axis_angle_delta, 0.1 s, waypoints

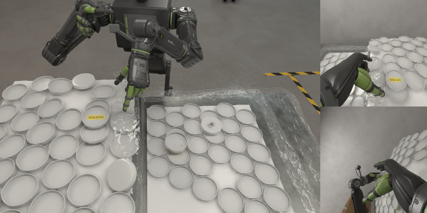R 411 -86 480, 44 89 15, 90 -44 -3, 96, tips 15 -12 123, 21 106 124, 4 106 125, -13 107 122, -28 104 102. L 652 33 350, 17 -52 -83, -90 -43 8, 72, tips 15 12 123, 15 -106 123, 6 -44 74, -10 -41 66, -21 -39 60. Camera 1166 217 880, -67 -7 -74, -11 99 1

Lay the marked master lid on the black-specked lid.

right position: 0.0 0.0 0.0; rotation: -0.63 -0.74 0.23 0.1
left position: 1.1 -4.8 -1.1; rotation: -0.53 -0.03 -0.85 1.8; gripper: 7.2; thumb: 0.0 0.0 0.0; index: 0.0 -0.1 0.1; middle: 0.0 0.0 -0.1; ring: 0.0 0.0 0.0; little: -0.1 0.0 -0.1
